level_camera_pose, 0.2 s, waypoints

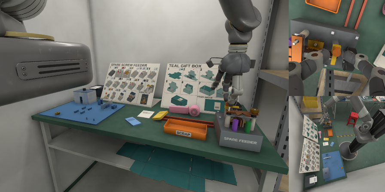R 336 176 572, 1 100 6, 16 -6 98, 25, tips 0 -26 175, 30 121 161, 0 23 178, -30 125 157. Base. Camera 1130, 0 27 96, 100 1 0
R584544393501600506516494598025t500500500i500500500m500500500r500500500 B500500500

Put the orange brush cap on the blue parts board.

R584547393501600506516494598020t500503499i500503497m500495499r500499501
